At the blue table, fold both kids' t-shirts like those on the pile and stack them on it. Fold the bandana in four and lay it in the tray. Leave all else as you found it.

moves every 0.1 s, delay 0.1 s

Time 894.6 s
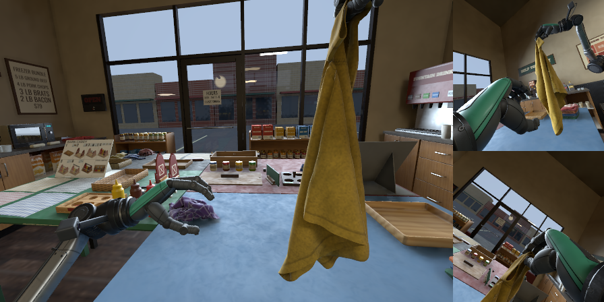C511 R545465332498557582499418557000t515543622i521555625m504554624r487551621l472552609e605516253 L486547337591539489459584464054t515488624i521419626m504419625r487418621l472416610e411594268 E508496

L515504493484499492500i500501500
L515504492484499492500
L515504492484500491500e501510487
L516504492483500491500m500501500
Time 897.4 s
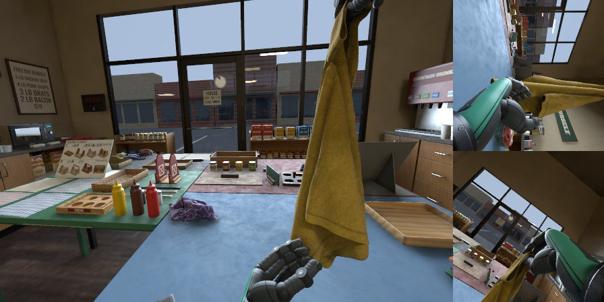C511 R545465332498557582499418557000t515543622i521555625m504554624r487551621l472552609e605516253 L529556315582444511495472404051t515486624i521420626m504420625r487420621l472417610e414604258 E508496

L502500498498500499500
hold
hold
hold
L503497502
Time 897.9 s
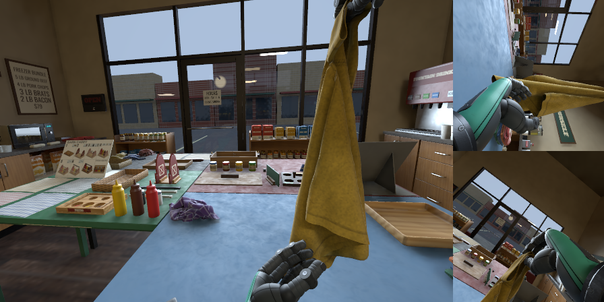C511 R545465332498557582499418557000t515543622i521555625m504554624r487551621l472552609e605516253 L529556315581443513494470405051t515486624i521420626m504420625r487420621l472417610e416605258 E508496

L506495503
L508492503
L509491504
L509489504
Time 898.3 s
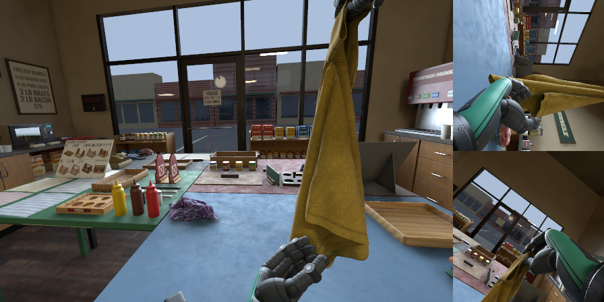C511 R545465332498557582499418557000t515543622i521555625m504554624r487551621l472552609e605516253 L531554316581443513494470405051t515486624i521420626m504420625r487420621l472417610e418604260 E508496

L507488503t500499500i500501500r500502500l500501500
L505488501r500501500
L503487501r500502500
L502485500m500501500r500500501
